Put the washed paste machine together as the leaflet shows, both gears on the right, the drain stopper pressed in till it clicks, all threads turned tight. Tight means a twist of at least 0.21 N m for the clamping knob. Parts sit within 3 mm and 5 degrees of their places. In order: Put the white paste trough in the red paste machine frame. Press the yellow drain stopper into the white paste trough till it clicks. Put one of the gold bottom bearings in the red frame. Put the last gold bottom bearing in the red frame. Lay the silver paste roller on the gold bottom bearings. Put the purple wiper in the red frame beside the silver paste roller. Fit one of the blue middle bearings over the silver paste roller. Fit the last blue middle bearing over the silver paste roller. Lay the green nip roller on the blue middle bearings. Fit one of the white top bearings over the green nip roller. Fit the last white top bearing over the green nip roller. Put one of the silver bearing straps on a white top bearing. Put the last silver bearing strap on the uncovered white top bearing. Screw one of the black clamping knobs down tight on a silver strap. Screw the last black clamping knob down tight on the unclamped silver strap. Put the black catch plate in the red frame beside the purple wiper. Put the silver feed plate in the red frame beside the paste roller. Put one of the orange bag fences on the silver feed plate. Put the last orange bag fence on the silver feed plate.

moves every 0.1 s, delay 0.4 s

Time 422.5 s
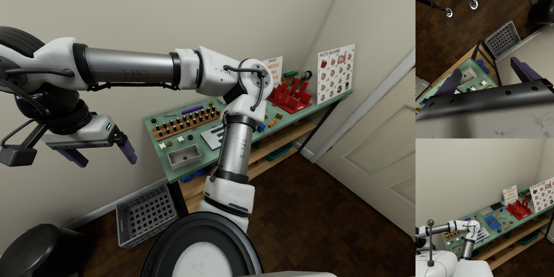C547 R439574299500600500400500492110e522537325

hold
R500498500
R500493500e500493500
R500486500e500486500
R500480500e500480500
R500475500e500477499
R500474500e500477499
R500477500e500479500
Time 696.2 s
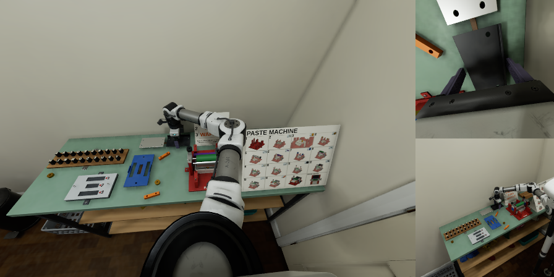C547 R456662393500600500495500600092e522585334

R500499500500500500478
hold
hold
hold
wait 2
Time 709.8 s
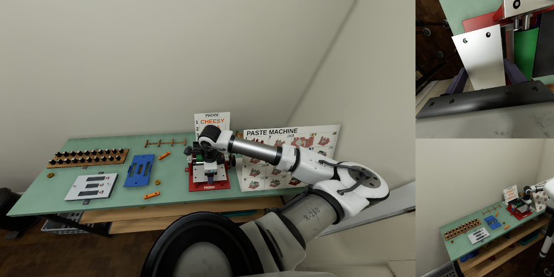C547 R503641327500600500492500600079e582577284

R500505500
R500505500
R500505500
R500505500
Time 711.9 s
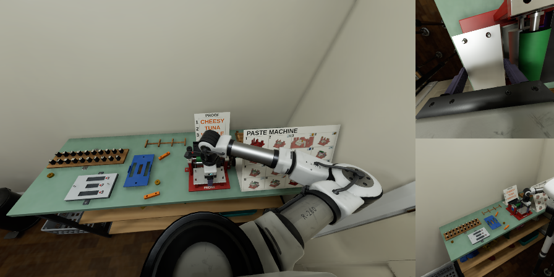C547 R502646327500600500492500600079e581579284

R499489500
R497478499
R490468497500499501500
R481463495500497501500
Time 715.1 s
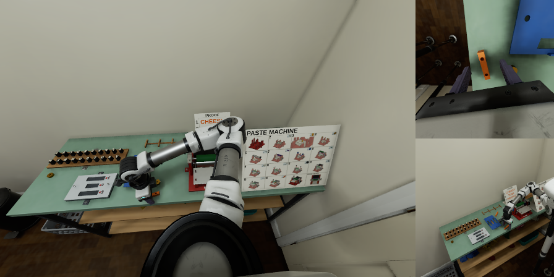C547 R437662311500600500469500595058e521583335

hold
hold
R500500500500500500481
hold
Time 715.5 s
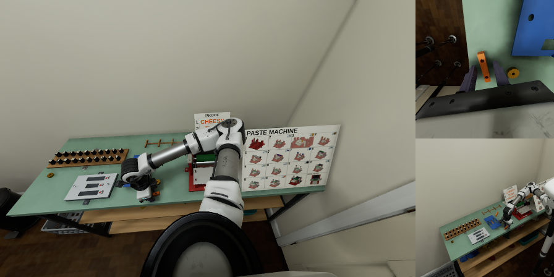C547 R437664311500600500469500595030e521585335

hold
hold
R500498500
R501489500500499500500
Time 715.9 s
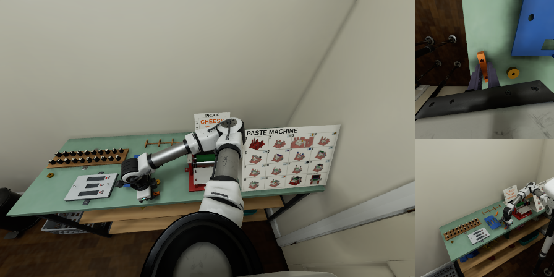C547 R437664311500600500469500595012e521585335

R503479501500496500500e508492499
R513469504500487500500
R524465507500477500500
R535467511500468500500
R543473513500463500500
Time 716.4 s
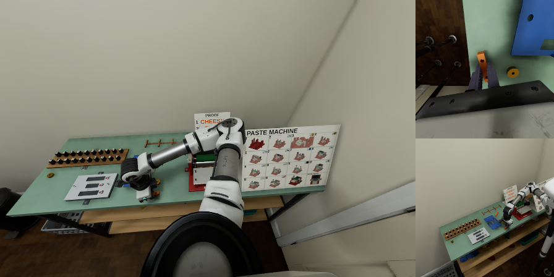C547 R437662311500600500468500595012e521584335

R547479514500461499500
R549483514500460499500e554485467
R550486515500460499500e551490463
R550487515500461499500e548492460
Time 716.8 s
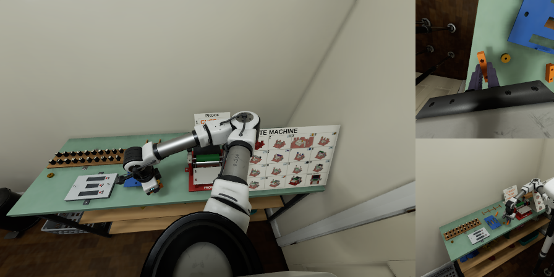C547 R446649314500600501442499581012e533575331

R545488513500465499500
R540490512500470499500
R533492511500479499500
R526494508499488500500
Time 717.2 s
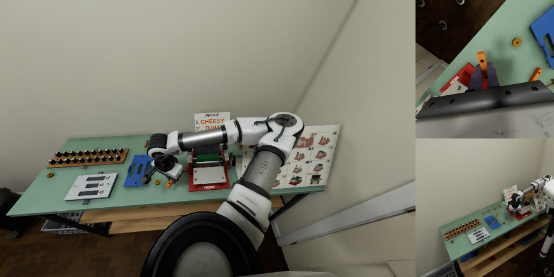C547 R466641320499600500408499538012e555568317

R516499505500495500500
R508505503
hold
hold
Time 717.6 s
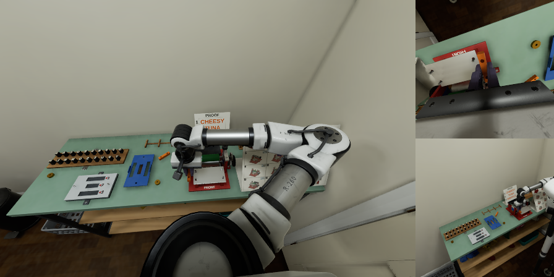C547 R483637325499600500400499497012e569565303

R500500500
hold
hold
R500502499499500500500
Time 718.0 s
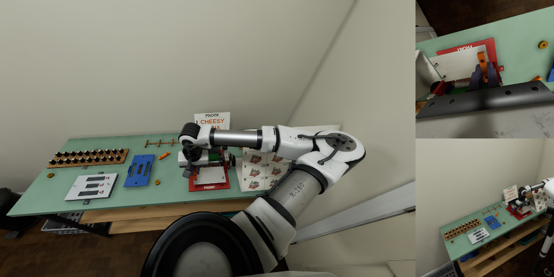C547 R487637326499600500400499492012e572566299

R500503499498500499500
R500504500
R500504500499500499500
R500504500
R500504500
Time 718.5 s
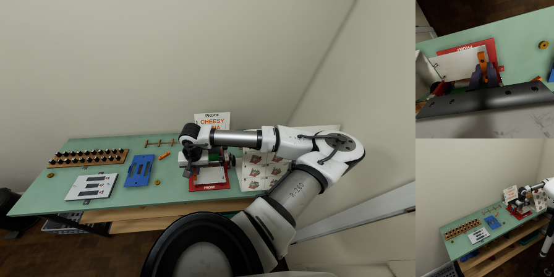C547 R487638326499600499400499492012e572566299

R500505500
R500505500
R500505500
R500506499
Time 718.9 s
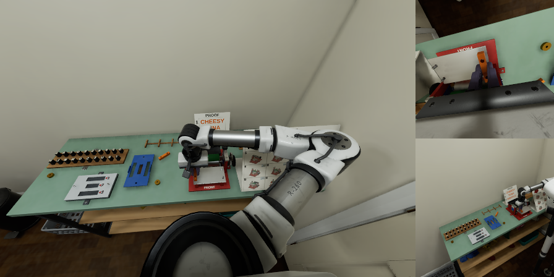C547 R487639326501600498400501492012e571566300

R500506499499500500500
R500505499
R500505499
R500505499
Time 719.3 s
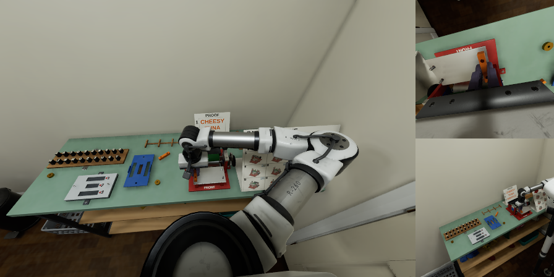C547 R487641326501600498400500492012e571567300

hold
hold
R500500500500500500500
hold
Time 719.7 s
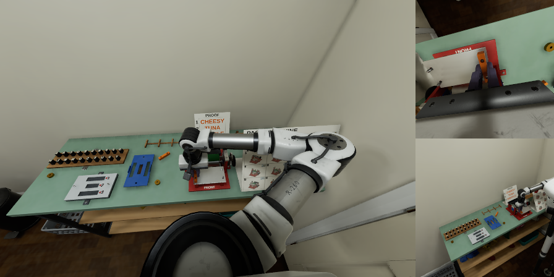C547 R487643326501600498400500493012e571568301

hold
hold
R500500500500500500510
R500500500500500500507
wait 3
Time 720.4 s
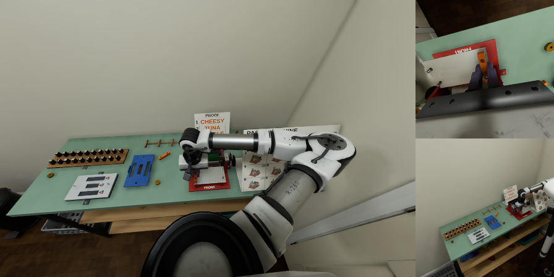C547 R487644326500600498400500493012e571568301

R500493500499500500500
R499485499
R492482501499502500500
R481484503500504500500
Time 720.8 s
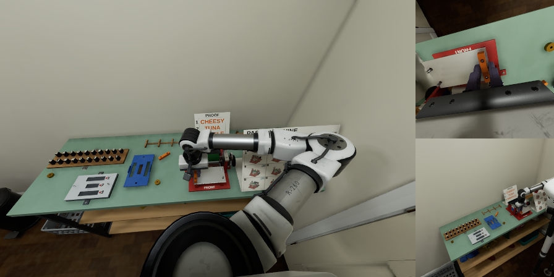C547 R487644326500600498400500493019e571568301

R466491507500511500500
R454499509501518500500
R447506513501523500500
R445510516501524500500
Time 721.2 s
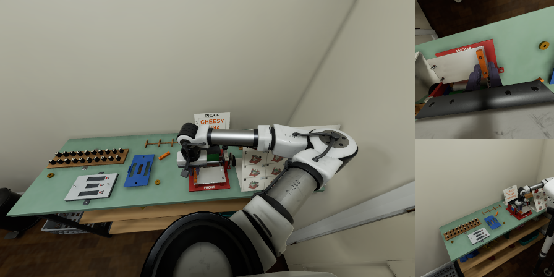C547 R485638326500600497400500494019e571566301

R449512523501525500500
R454513532501525500500
R462513541501526501500
R469512547501525501500
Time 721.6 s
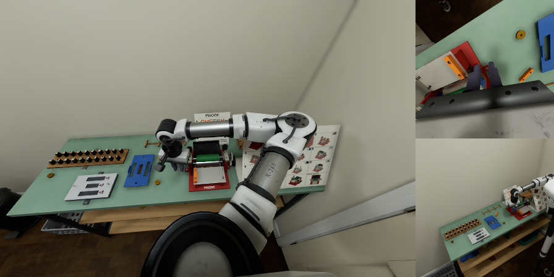C547 R466638331500600498402501520019e556565316

R477511548501523500500
R482509545501520500500
R487508538501515500500
R490506531501509500500
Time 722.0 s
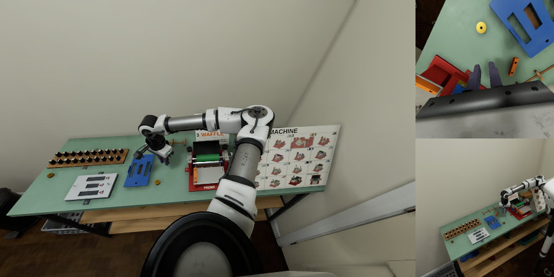C547 R448643345500600499416501554019e537568329

R494507521
R497509512
R499507505
R500503502
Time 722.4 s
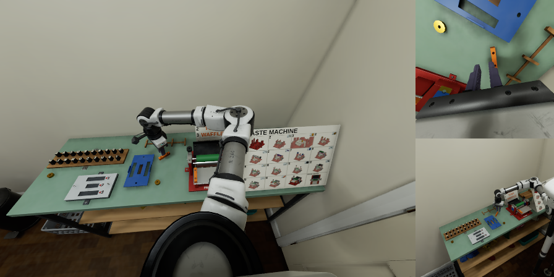C547 R441647362501600499432501574019e525572334

hold
hold
R500506500500500500506
R499512501
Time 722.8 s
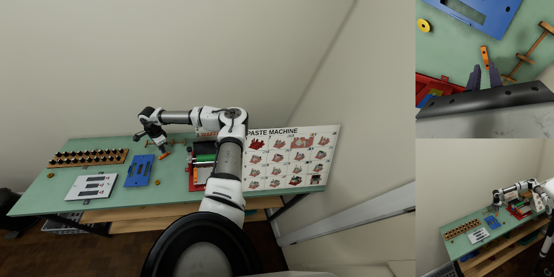C547 R439650366501600500433501575019e521574335

R499518501500500501500
R500520501
R500521501
R500518500
R500515500
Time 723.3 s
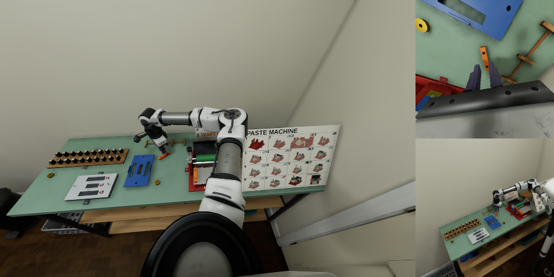C547 R439652366501600500433501575023e521575335

R500511500
R500506500
hold
R500500500
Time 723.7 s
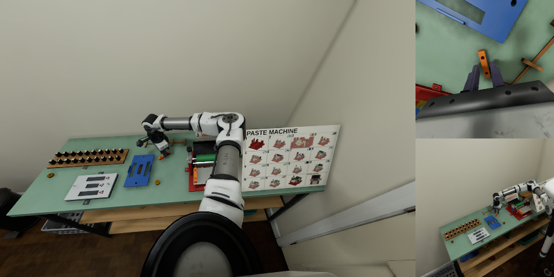C547 R439661367500600500433500575025e521580335

hold
R500500500500501500482
hold
hold
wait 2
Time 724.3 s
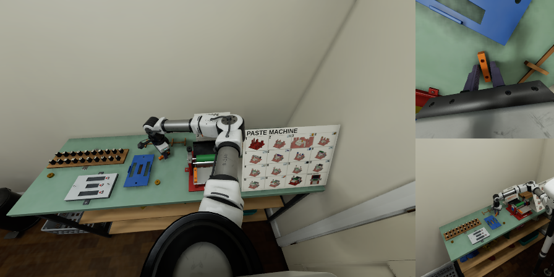C547 R439664367500600500433500575025e520581335

hold
R500498500
R500489500
R500476500500499500500e505490499
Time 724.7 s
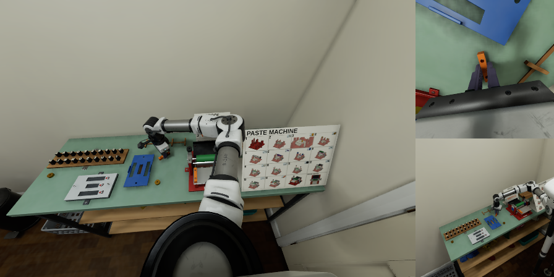C547 R439664367500600500434500575012e520581335

R502461498500496500500
R506450496500493500500
R513443493500489500500
R521444489500485499500
R532451484500483499500
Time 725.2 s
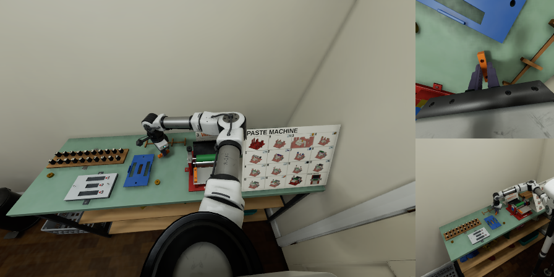C547 R439656367500600500433500574012e521579335

R542460479499483500500
R550472475499483500500
R554482473499483499500
R556492472499483499500
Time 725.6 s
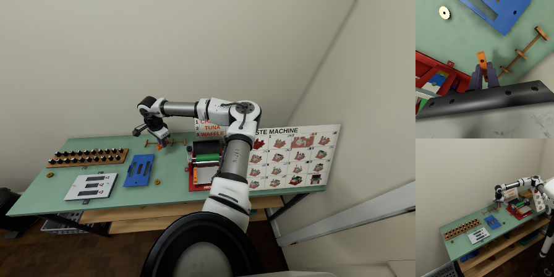C547 R446634363500600501421499562012e528567332

R558497472499483499500
R559500472499483499500
R558501472499483500500
R557503471499483500500
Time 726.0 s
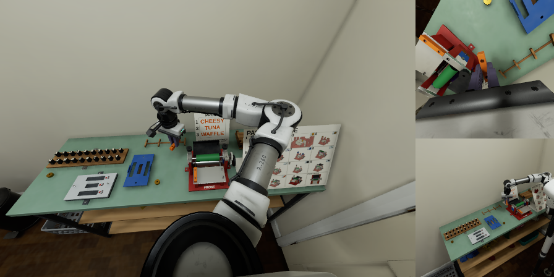C547 R466623353500600500409500541012e547560322

R557505471499483500500
R555510473499485499500
R551515475499487499500
R540522481499491499500
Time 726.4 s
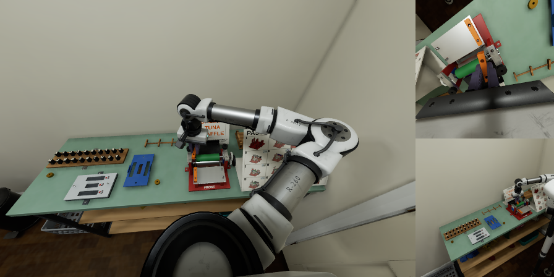C547 R490622341500600500401500517012e568560303

R528526487500494500500
R514525493
R506520497
R501511500
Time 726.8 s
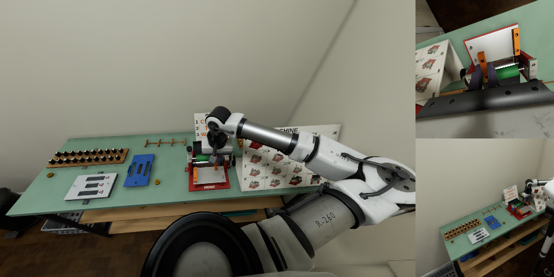C547 R512627330500600499400500496012e583565279

hold
hold
hold
R500500501499500500500
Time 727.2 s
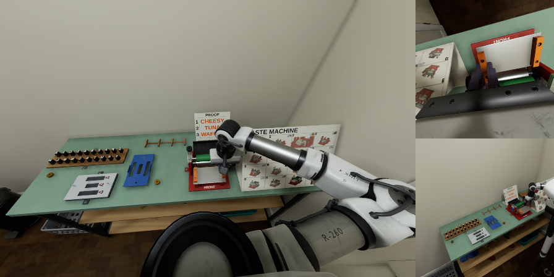C547 R517636327500600499400500493012e586571270

R501501502498500500500
R501502502
R500504501
R500505500
R500505500
